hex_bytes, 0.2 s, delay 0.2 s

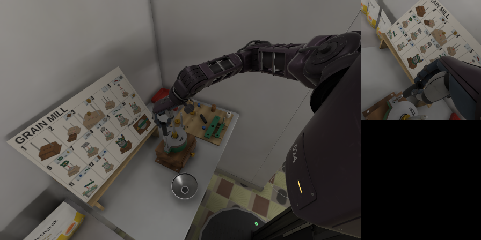R -78 470 406, -3 100 -7, -100 -3 9, 10, tips 12 27 104, 20 51 105, 5 50 105, -9 36 47, -18 35 43. Base. Camera 742, -3 74 67, 100 4 0

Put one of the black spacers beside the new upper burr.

7EF7FD843800800800FFF800800800800800800800800800800800800800800800800800800
